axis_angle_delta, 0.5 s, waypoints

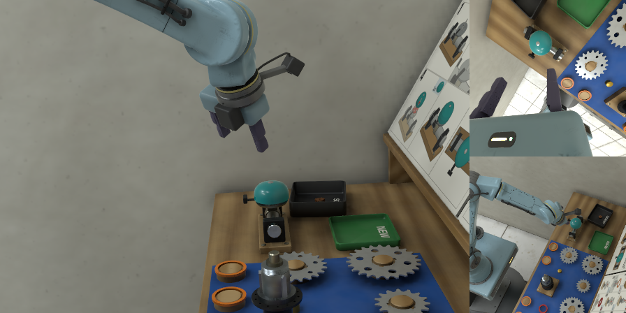R 451 319 178, 21 38 -90, 69 -71 -14, 72. Camera 440 -597 440, -3 96 -29, 100 0 -8

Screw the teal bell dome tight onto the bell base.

position: -1.0 -0.8 2.4; rotation: 0.39 -0.67 0.63 24.5
